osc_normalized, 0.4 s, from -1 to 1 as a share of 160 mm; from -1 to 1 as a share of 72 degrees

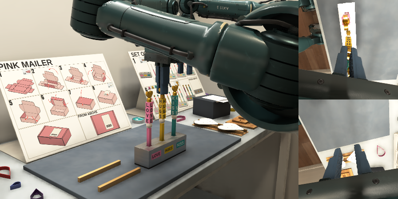R 499 -208 227, 0 0 -100, 100 -2 0, 25. L 423 10 205, -1 0 -100, 95 -30 -1, 6. Base. Camera -101 686 370, 63 -75 -22, -76 -65 1

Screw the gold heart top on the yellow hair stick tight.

[0.000, 0.000, 0.000, 0.000, 0.000, 0.000, 0.55, 0.000, 0.000, 0.000, 0.001, 0.001, -0.050, 0.62, 0.000, 0.000, 0.000]
